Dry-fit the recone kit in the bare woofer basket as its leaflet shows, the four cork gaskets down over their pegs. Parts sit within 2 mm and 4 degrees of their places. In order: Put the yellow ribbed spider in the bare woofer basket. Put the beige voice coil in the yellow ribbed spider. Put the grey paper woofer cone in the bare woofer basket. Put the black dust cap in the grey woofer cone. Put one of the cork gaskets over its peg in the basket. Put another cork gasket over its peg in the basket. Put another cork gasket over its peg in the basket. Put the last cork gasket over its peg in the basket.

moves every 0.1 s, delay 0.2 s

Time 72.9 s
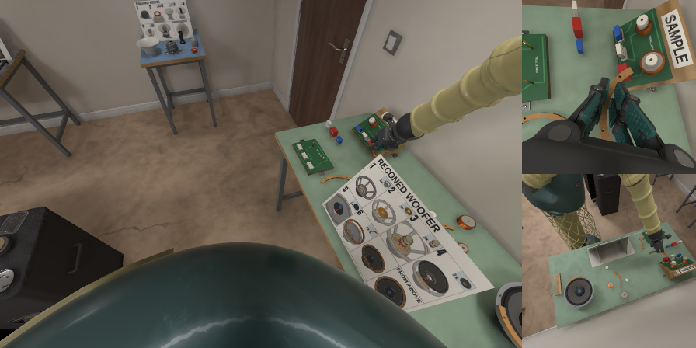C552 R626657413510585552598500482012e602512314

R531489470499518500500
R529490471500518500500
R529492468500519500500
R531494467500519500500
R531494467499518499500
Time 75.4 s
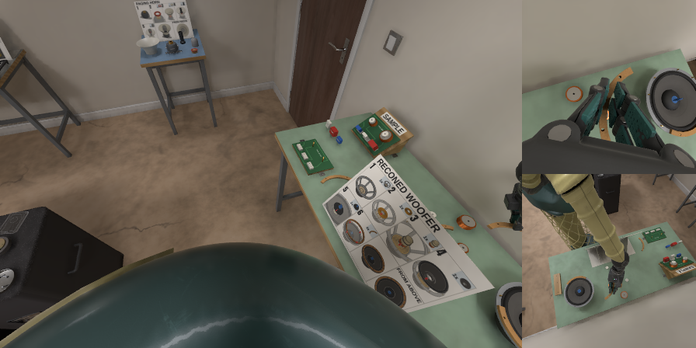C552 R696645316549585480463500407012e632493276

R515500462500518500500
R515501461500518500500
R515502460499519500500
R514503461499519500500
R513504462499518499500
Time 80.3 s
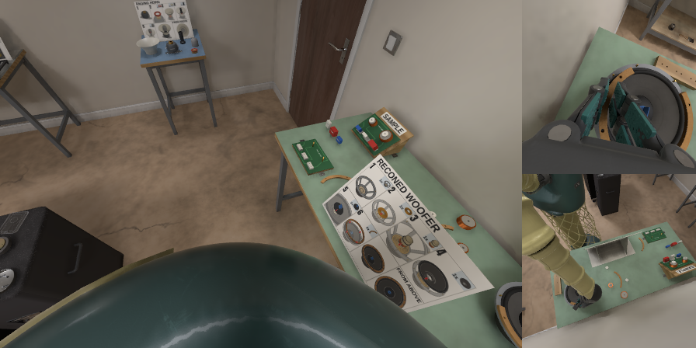C552 R712663267520585451408500462013e654509259

R499499500
hold
R500500500
R504501499500501500500
R507502498
R507502498
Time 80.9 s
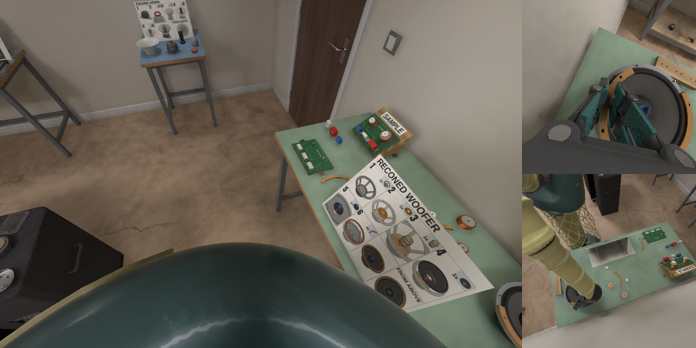C552 R713663267520585451408500462013e654510258

R505502499
R503502500
R500502500
hold
hold
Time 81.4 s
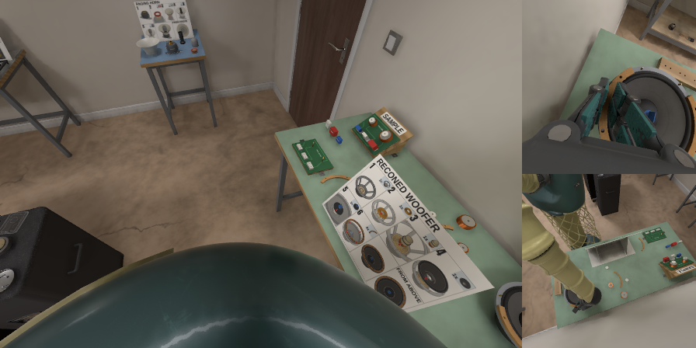C552 R716664266520585451407500463013e656512258

R500499500
R500499500500501500500
hold
hold
R499501500
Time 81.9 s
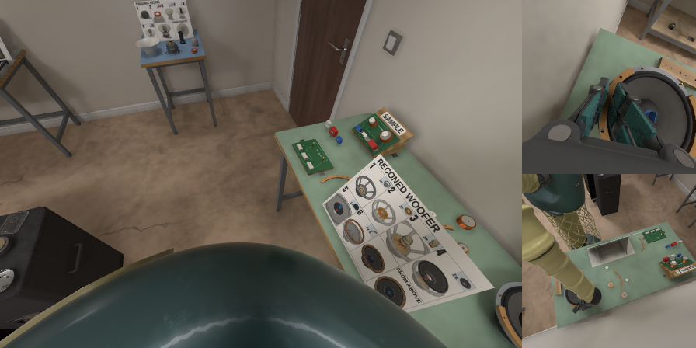C552 R716665266519585451407500463013e656512258

R500503501
R500504501
R499504500
hold
R499498500
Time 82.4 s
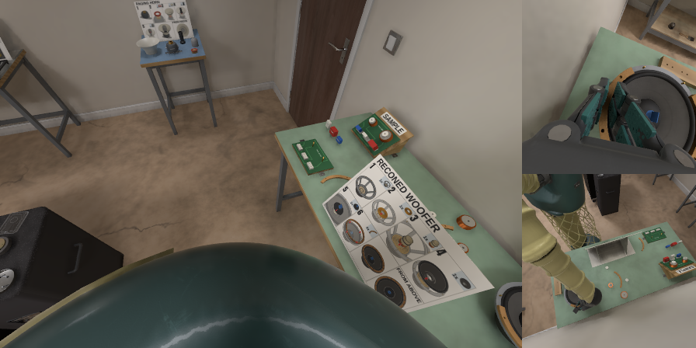C552 R716666266519585450407500463013e656513258

hold
hold
hold
hold
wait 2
R500501500
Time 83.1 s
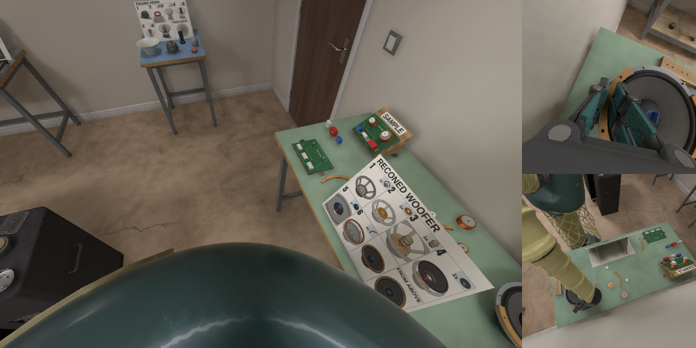C552 R716666266520585451407500463013e656513258

R500502500
hold
hold
hold
R499498500500500500510
R499498500500500500508
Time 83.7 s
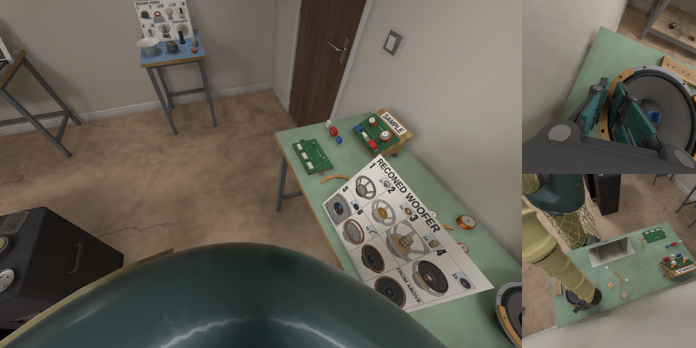C552 R716667266519585451407500463013e656514258

hold
hold
hold
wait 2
R499492501500499500500
R499484501500497500500
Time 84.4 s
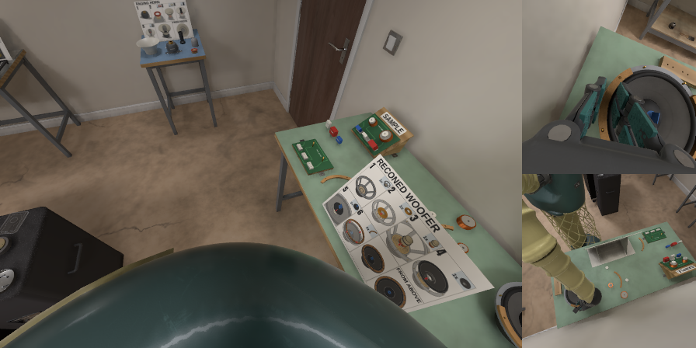C552 R716666266519585451407500463021e656514258

R497477504500494500500
R494473508500490500511
R490475514500486500500
R486480520500483500500
R483486525500482500500
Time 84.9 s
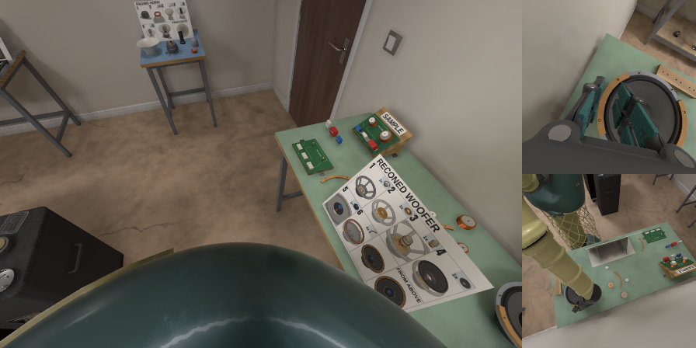C552 R714655270527585455414500449032e651503257

R481492529500482500500
R479496531500482500500
R478500531500482500500
R478502532500482500500
R478504533500481500500
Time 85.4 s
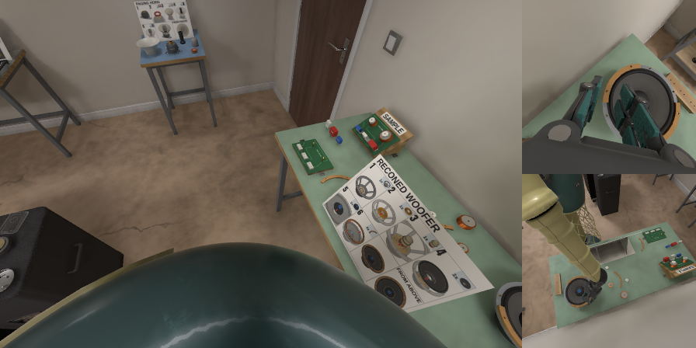C552 R703651285541585467436500423032e640495266

R477505533500481500500
R477506533500482500500e478499527
R478506532500482500500e478500526
R478506532500481500500e480500523
R477506532500481501500e482501520
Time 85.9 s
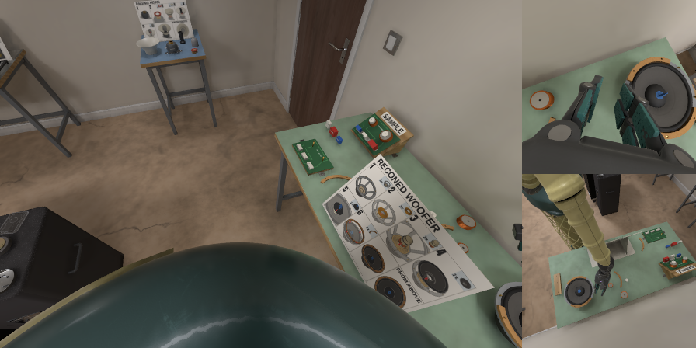C552 R692654303550584482467500406032e629495280

R478507532501482501500
R479508531501482500500
R479509530500481500500
R479510530500481500500
R479513530501481500500
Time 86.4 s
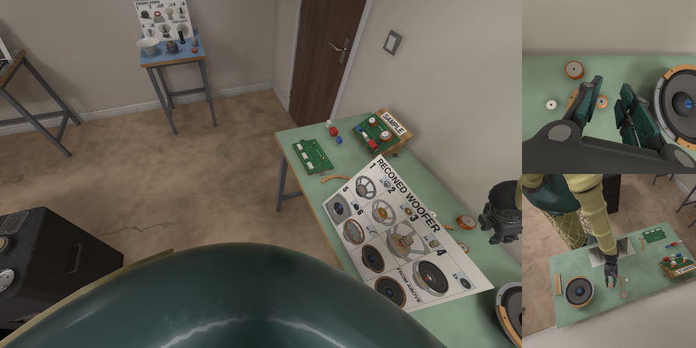C552 R681658319553585499499500400032e622496288

R480517529501482501500
R482522527501483501500
R485526522500486500500e528526494
R488529516500490500500e530530493
R494527510501494500500e523527496
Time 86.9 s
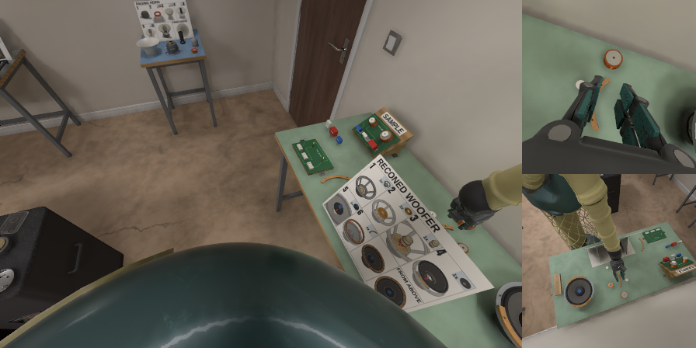C552 R669669336550585517534499406032e630506290

R498523504501497500500e516523499
R499516501e511516500
R499511500e507511500
R500507500e504506500
R500504499e503504499
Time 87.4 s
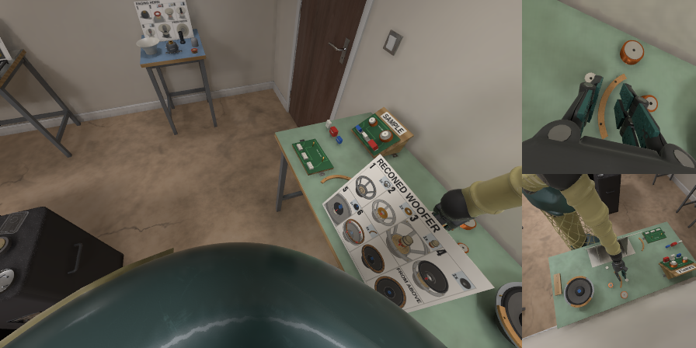C552 R668680339549585521539500408032e637517290

R500501500e502501499
Re501501500
hold
hold
R499506500
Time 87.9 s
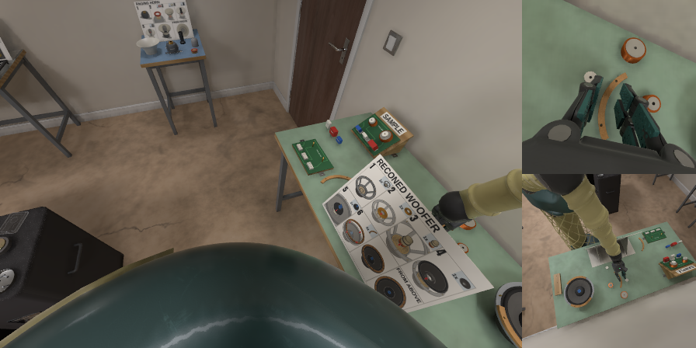C552 R668681339549585521539500408032e638518290

R499512501
R499516501
R499517501
R500512500
R500506499e508508495
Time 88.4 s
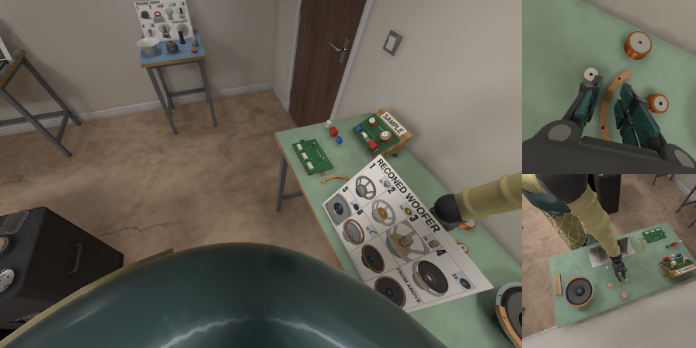C552 R667687339549585521539500408032e640524291

hold
hold
R499500501
hold
hold
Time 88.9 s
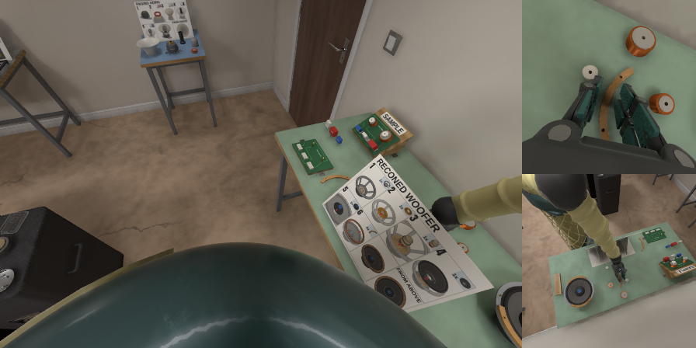C552 R668689339549585521539500408032e642526290

hold
R500499499500500500475
hold
hold
hold
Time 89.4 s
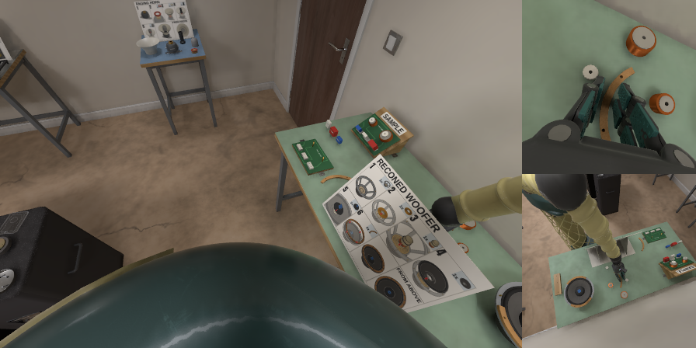C552 R668689339549585521539500408013e642526290

R500496500
R500490500
R500480498
R501470494
R503465487e495467484
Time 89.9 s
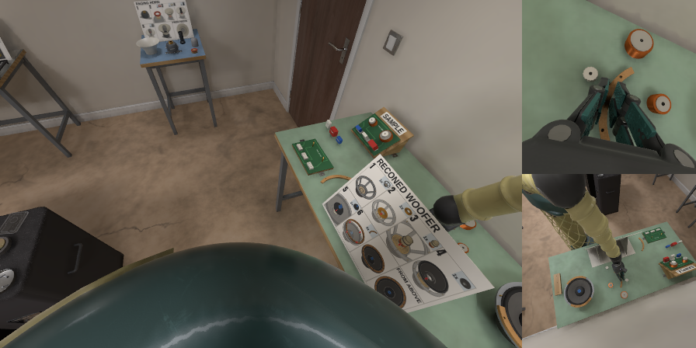C552 R668685338549585521539500408013e641522288

R506466478e497467479
R509469469500501500500e503469471
R511473461
R512478456
R513482452
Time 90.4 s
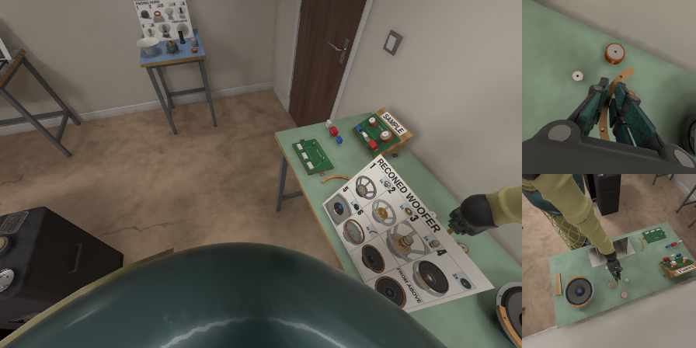C552 R671668327549585521539500408013e641508278

R513484452e513483455
R514485452e510484455
R513486452e509486454
R512488452
R512491457
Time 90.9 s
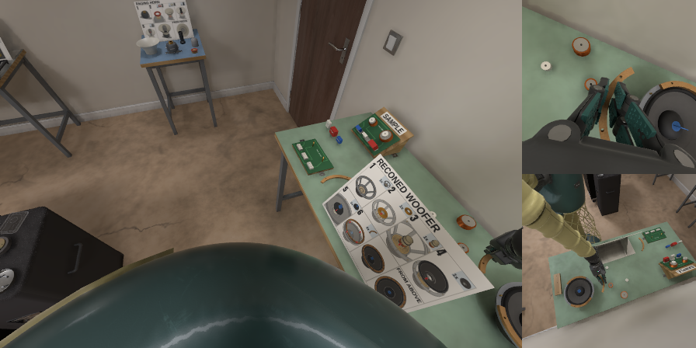C552 R679658298549585521539501408013e650496246

R510496465
R507503474499501500500
R504508484
R502511492
R501511497e507510501
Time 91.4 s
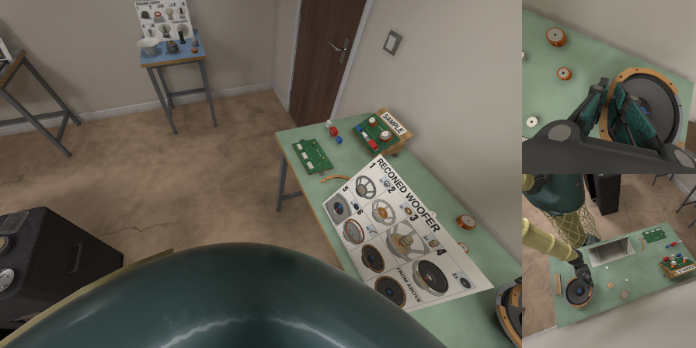C552 R683658281549585520538500408013e655496229

R500508500e505508503
R499505501e504505501
Re502503500
R499500500
hold
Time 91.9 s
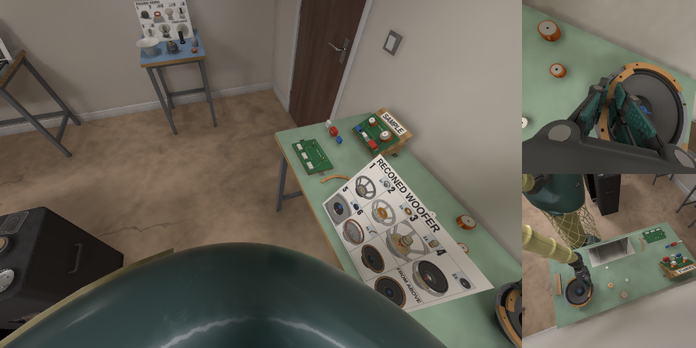C552 R683662280549585520538500407013e658500229

hold
R500501505
R501503509
R501503509
R500503506
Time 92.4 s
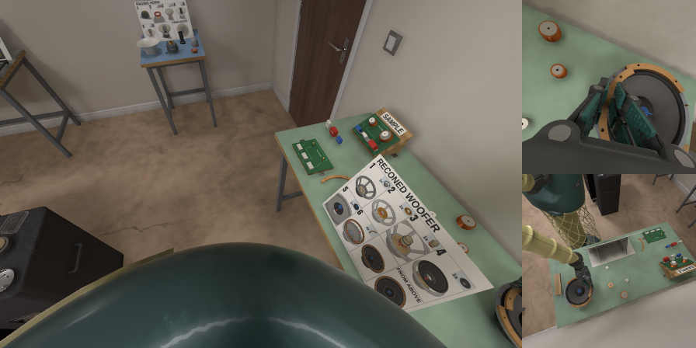C552 R684663282549585520538500407013e658500231

R500503503
R500502501
hold
hold
hold
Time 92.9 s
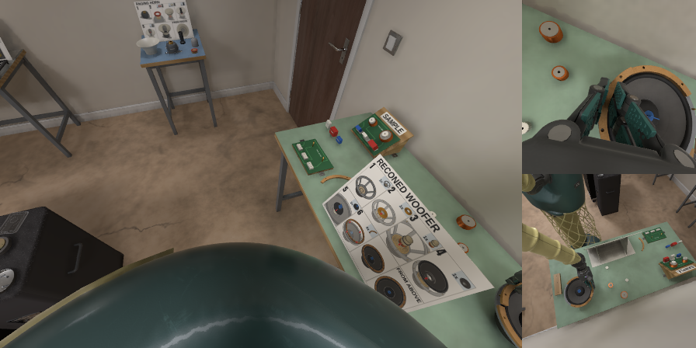C552 R684664284549585520538500407013e658502232

R499501500
R499503500
R500505500
R500505500
R499504500
R499502500
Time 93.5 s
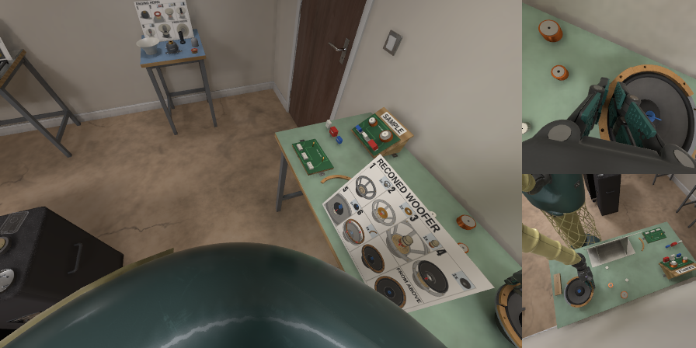C552 R684666284549585520538500407013e659503232

hold
hold
R499499500500500500510
R499498500500500500508
Re498498502
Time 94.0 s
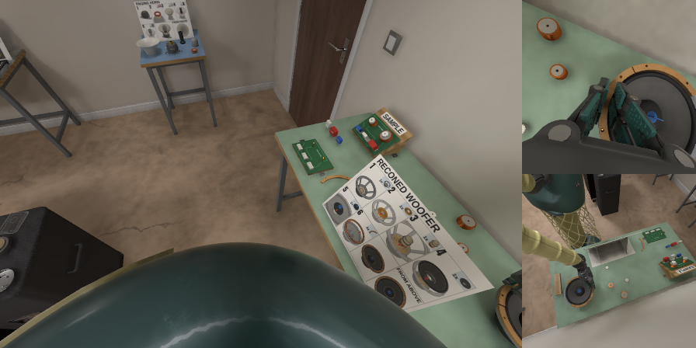C552 R684667283549585520538500407014e660504232

hold
hold
hold
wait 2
R499494500500499500500
R498489501500497500500
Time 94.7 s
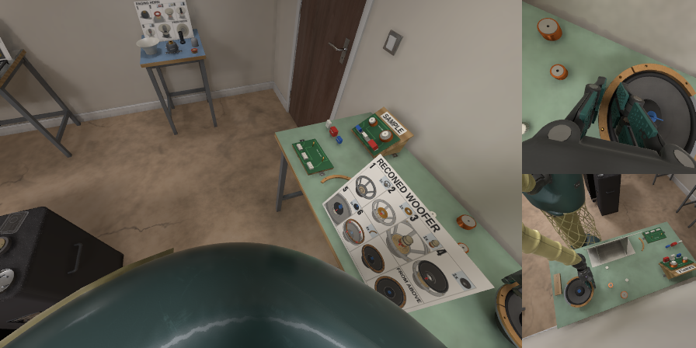C552 R684666284549585520538500407021e659504233

R497485502500492500500
R497484504500488499500
R496484509501484499500e496489486
R496486514501482500511e496490488
R495489520500481500500e498494490
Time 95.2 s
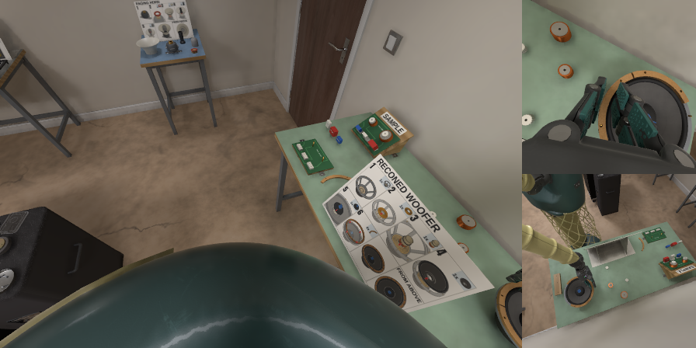C552 R683660285546584527551500414021e657498227

R495491525500481500500e499499493
R495493529501481500500e501502497
R495496532501482500500e503505500
R493498534501482500500e505508503
R493500537501481500500
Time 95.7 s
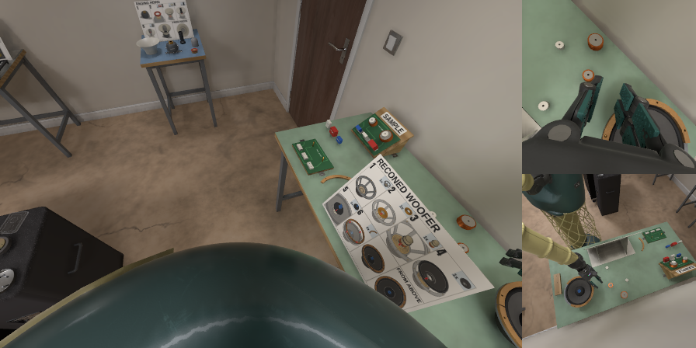C552 R681655298534584542578500437032e656497225

R492501539501481500500
R491502541501481500500
R489503542502481500500
R487504543502481500500
R486504544502481500500
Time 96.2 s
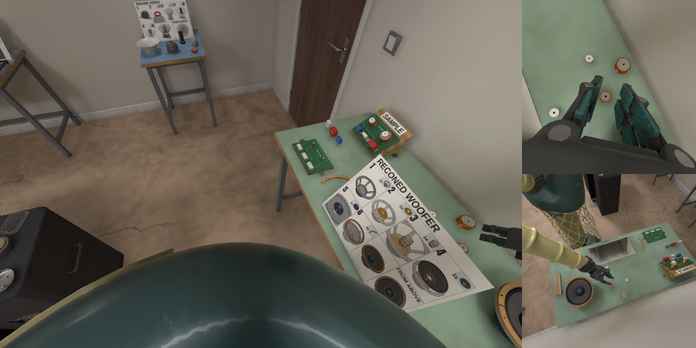C552 R676655319517583552595500468032e660504231

R485505544501481500500
R483505543501481500500
R480505543502481501500
R478505542502482501500
R477505541502482501500
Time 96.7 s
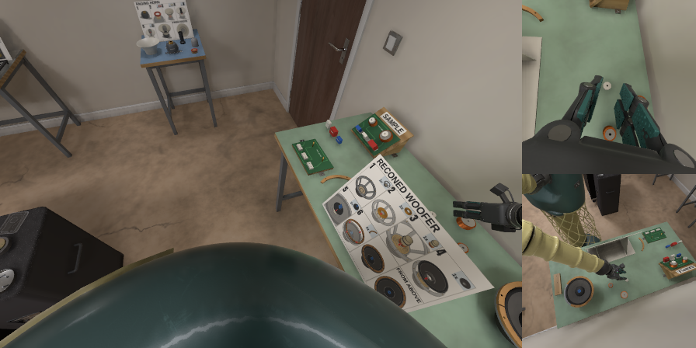C552 R668658343498582557600500504032e664515240

R474504541502481500500
R471504539502481500500e504527519
R467503538502481501500e503528520
R466503535501482501500e501526522
R464502533501482501500e499524523
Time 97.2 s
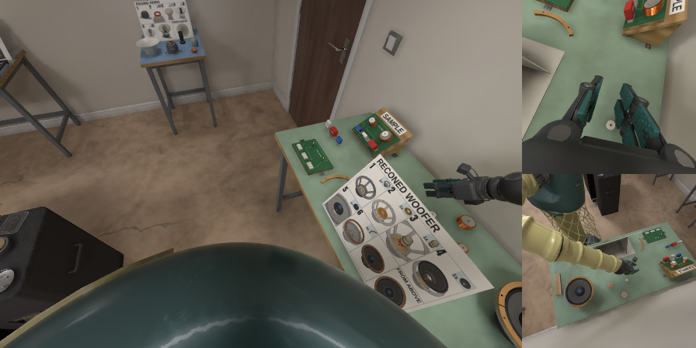C552 R655661365477581554592500539032e665528253

R462502532502481501500e497525525
R460502530502481501500
R459502529501482502500
R457502527501482502500
R456504525501481501500
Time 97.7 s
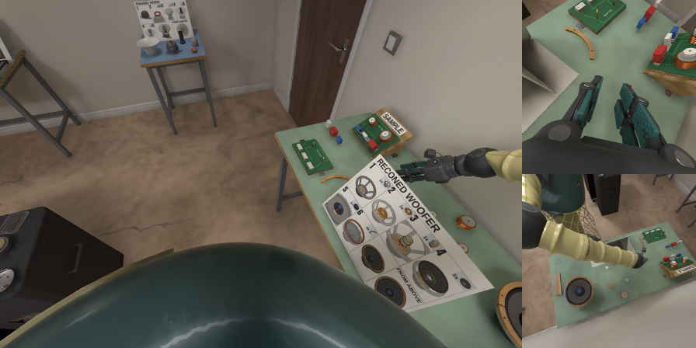C552 R634662383459580544573500569032e662540268

R456505523501481501500e486521531
R455505521501482501500e485521530
R456506518501482501500e483520530
R456508516501482501500e481519530
R458512513501482501500e480523531
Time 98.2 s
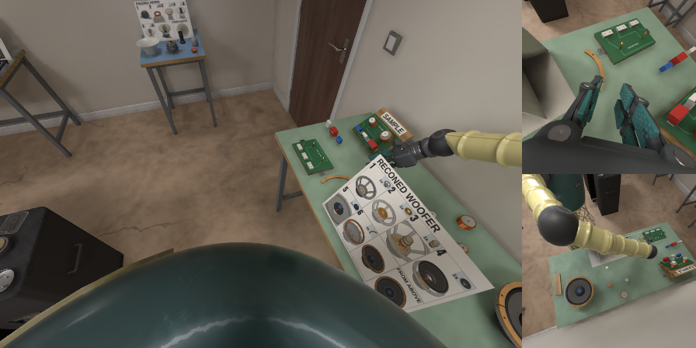C552 R610664395444579527544500590032e653550285

R461515511500482501500e479523528
R467517507500484501500
R475517504500486501500
R483518500500489500500
R489517499501492500500
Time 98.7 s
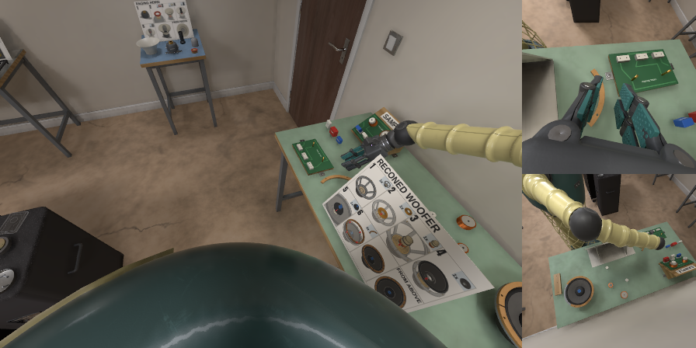C552 R591671401438578509515501599032e644560298

R494514499
R499510499500499500500
R500507499
R499504500
hold
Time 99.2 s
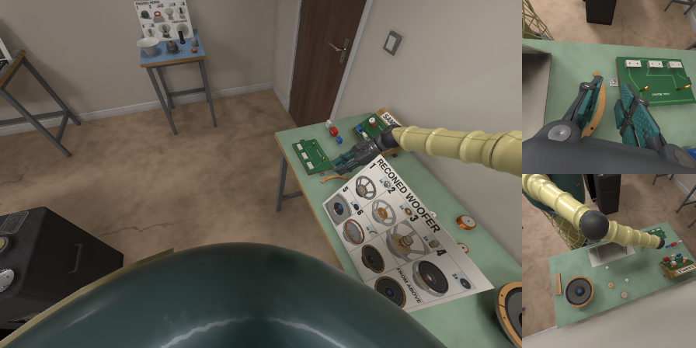C552 R586680401437578501502500600032e639568303

R500500500
hold
hold
R501505499
R503512498500501500500
R503516498
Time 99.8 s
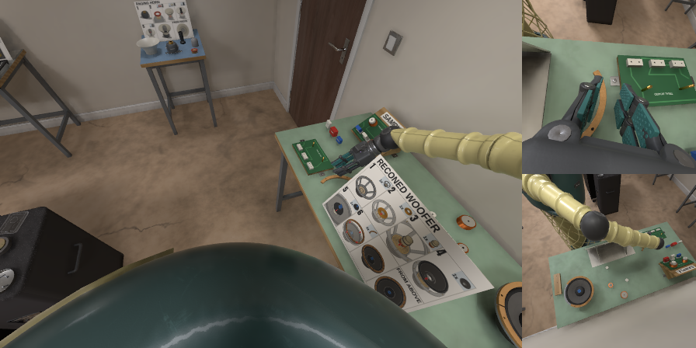C552 R586682401437578501502500600032e639569303

R502516499500501500500
R500512499
R499507500
R500502500
hold
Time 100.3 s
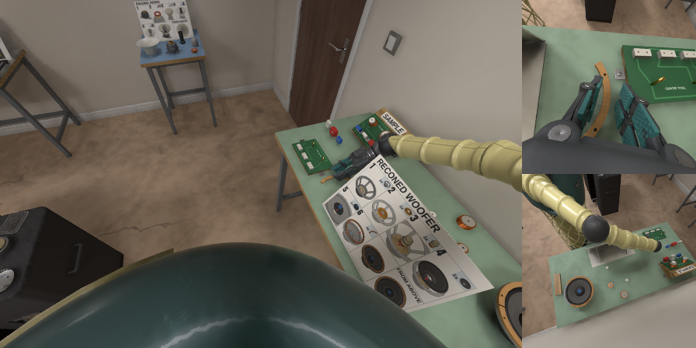C552 R587689400437577502503500600032e638574304

hold
hold
R499500500500500500475
hold
hold
hold
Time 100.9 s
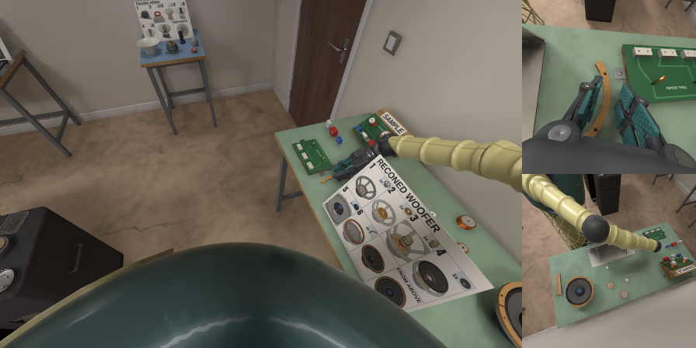C552 R587689400437578502503500600026e639574304

R500499500
R501493501500501500500e505497498
R502485502500503500500e506492495
R504473504500506500500
R507463505500509500500
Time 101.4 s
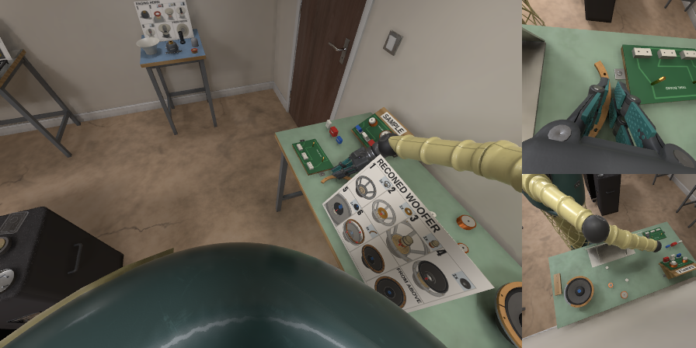C552 R588687400437578503505500600013e640572302

R512457503500513500500
R517453501500516500500e517460478
R523454498500517500500e518461474
R527459495500517500500e517463472
R530466490500518500500e517465469
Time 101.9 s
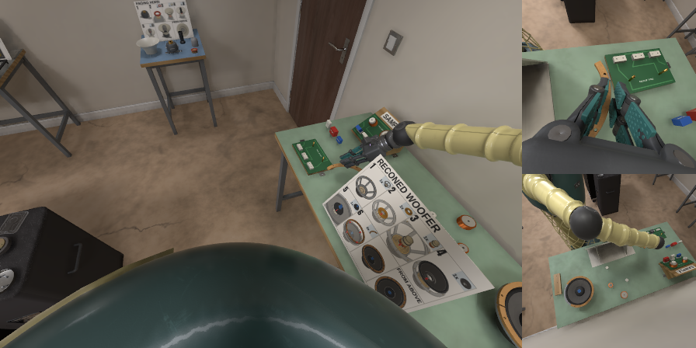C552 R594665402440578518528500596013e648552293

R533471486500518500500e516467468
R535477481499518500500e515469466
R537481478499518500500e514472465
R538487475500518500500
R539490472500518500500
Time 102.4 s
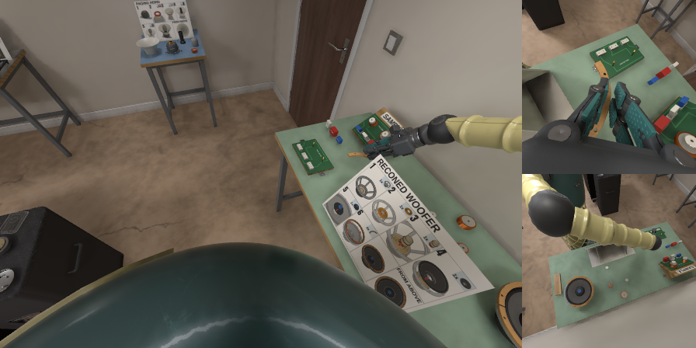C552 R612649395449578537559500581013e656534274

R538494469499518500500
R538496467499518500500
R537498465500519499500
R537500463500519499500
R536502461499518499500
